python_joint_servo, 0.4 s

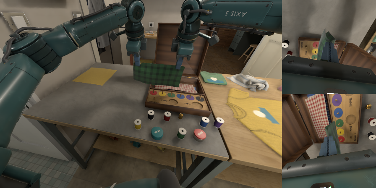R joints 120 11 -108 66 -72 80 141, 590 -50 197, 31 1 -95, -95 0 -31, 2. L joints 105 24 -82 72 84 -96 -43, 594 135 196, 32 1 -95, 95 -1 32, 2. Torso joints 249. Base. Head 12 38. Camera 114 18 390, 77 16 -61, 21 -98 0
right.servo_j([2.093, 0.198, -1.890, 1.143, -1.264, 1.399, 2.459])
right.gripper.move(0.002)
left.servo_j([1.828, 0.426, -1.431, 1.260, 1.472, -1.668, -0.757])
left.gripper.move(0.002)
torso.move(0.249)
base.move(0.000, 0.000, 0.000)
head.move(0.208, 0.662)

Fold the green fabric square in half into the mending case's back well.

right.servo_j([2.085, 0.314, -1.927, 1.165, -1.371, 1.288, 2.389])
right.gripper.move(0.001)
left.servo_j([1.821, 0.234, -1.452, 1.073, 1.357, -1.551, -0.753])
left.gripper.move(0.001)
